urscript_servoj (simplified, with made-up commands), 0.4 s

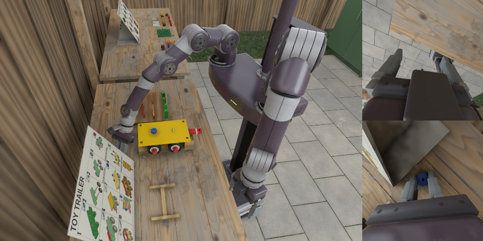R joints -2 79 33 33 66 21 82, 630 -97 780, 41 34 -85, 64 -77 1, 28. L joints 41 29 18 113 0 19 -40, 319 412 982, 0 0 -100, 1 -100 0, 94. Torso joints 805. Base. Camera 673 668 1693, -31 -65 -69, -91 41 3
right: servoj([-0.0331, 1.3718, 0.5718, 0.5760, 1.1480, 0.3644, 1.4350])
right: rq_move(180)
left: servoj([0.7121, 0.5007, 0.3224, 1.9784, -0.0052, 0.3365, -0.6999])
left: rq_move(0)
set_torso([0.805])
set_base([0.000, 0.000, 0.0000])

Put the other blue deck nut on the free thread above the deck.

right: servoj([-0.0325, 1.2888, 0.6127, 0.6211, 1.1523, 0.3638, 1.4292])
right: rq_move(255)
left: servoj([0.7128, 0.5003, 0.3227, 1.9790, -0.0046, 0.3359, -0.7011])
set_base([0.000, 0.000, 0.0001])
